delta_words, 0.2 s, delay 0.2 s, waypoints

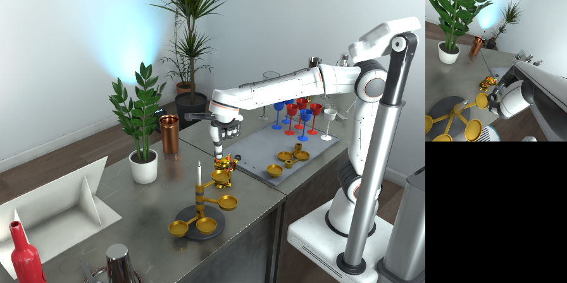R 25 816 1263, 1 100 3, 2 -3 100, 13, tips 21 41 176, 22 87 178, 9 64 89, -14 61 79, -31 59 72. Base. Camera 1115, 0 53 85, 100 0 0

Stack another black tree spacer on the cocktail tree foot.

R left 60 up 25 near 40 tipnear 1 ccw 2 tipleft 1 close 13t502522494i503479493m500499501r500500500l501500501 B500500500
